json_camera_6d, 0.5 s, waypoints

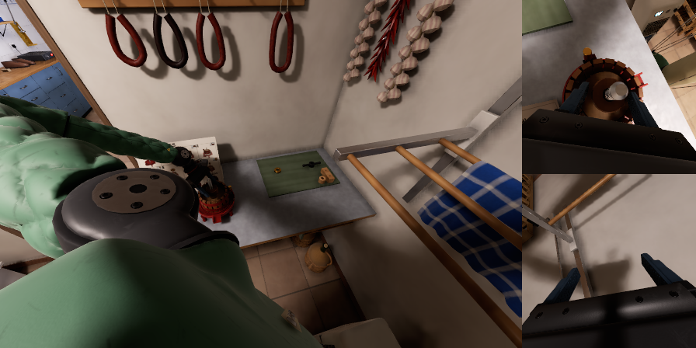R 620 210 -230, 64 39 66, -1 -86 51, 110. L -242 74 853, 53 72 44, -36 67 -65, 70. Base. Head 46 46. Camera 1618, 0 -70 -72
{"right": {"position": [0.620, 0.210, -0.230], "rotation": [-0.765, 0.340, 0.547, -0.013, -0.858, 0.514], "gripper": 0.110}, "left": {"position": [-0.242, 0.074, 0.853], "rotation": [0.763, -0.188, -0.619, -0.363, 0.667, -0.650], "gripper": 0.070}, "base": [0.000, 0.000, 0.000], "head": [0.798, 0.800]}

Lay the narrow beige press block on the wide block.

{"right": {"position": [0.618, 0.211, -0.232], "rotation": [-0.770, 0.333, 0.545, -0.012, -0.861, 0.509], "gripper": 0.110}, "left": {"position": [-0.242, 0.037, 0.824], "rotation": [0.764, -0.190, -0.617, -0.361, 0.667, -0.652], "gripper": 0.066}, "base": [0.000, 0.000, 0.000], "head": [0.784, 0.799]}
